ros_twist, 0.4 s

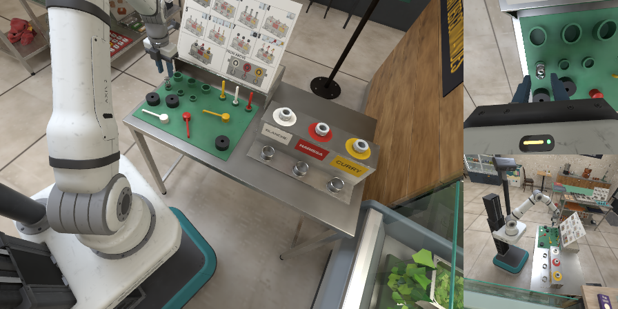R 479 408 91, 1 0 -100, 33 -95 0, 36. Base. Camera 124 -259 687, 41 32 -85, 72 -69 9

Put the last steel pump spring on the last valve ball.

twist: {linear: {x: -0.005, y: 0.003, z: -0.052}, angular: {x: 0.00, y: 0.00, z: 0.00}}
gripper: {position: 0.036}
cmd_vel: {linear: {x: 0.000, y: 0.000}, angular: {z: 0.000}}
